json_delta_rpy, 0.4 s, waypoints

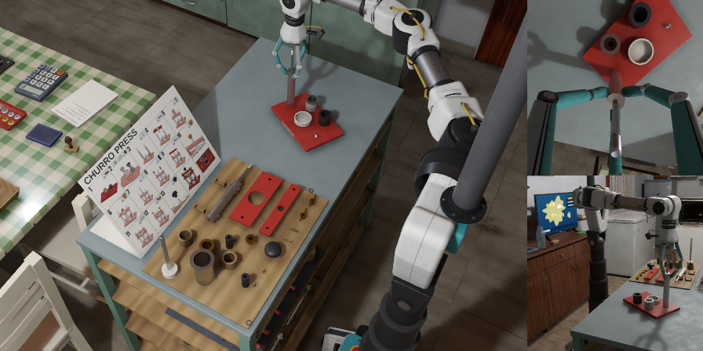R 626 -531 173, 0 0 -100, 23 97 0, 20, tips 0 -16 199, 14 9 199, -15 9 199. Base. Camera -22 767 1461, 31 -54 -78, -87 -50 0

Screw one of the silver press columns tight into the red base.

{"arm": {"position": {"x": 0.4, "y": 0.7, "z": 0.2}, "rotation": {"roll": -0.1, "pitch": 0.1, "yaw": -56.3}, "grip": 0.03, "thumb": {"thumb_x": 0.0, "thumb_y": 12.5, "thumb_z": -4.1}, "index": {"index_x": -15.3, "index_y": -8.8, "index_z": -5.7}, "middle": {"middle_x": 14.0, "middle_y": -11.1, "middle_z": -6.0}}, "base": {"forward": 0.0, "left": 0.1, "turn_left": 0.0}}
